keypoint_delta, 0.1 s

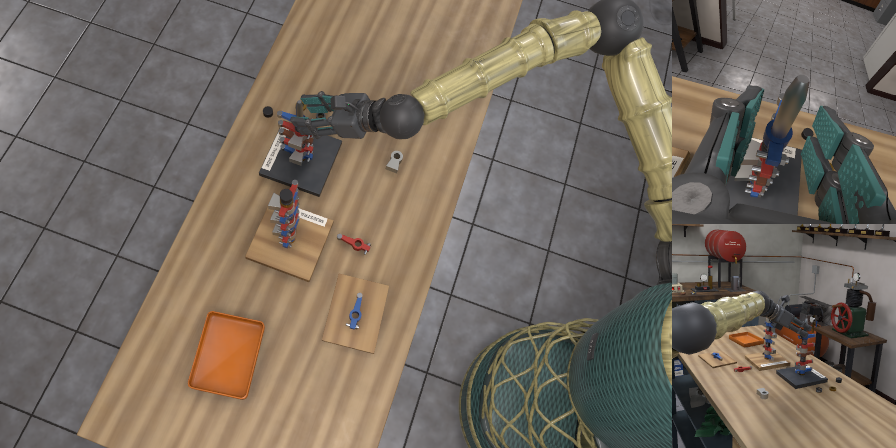R -16 1143 704, -80 51 31, 36 0 93, 47. Camera 1364, 4 93 37, 100 -4 0

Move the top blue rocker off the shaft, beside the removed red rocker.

R486509506498498501498498501
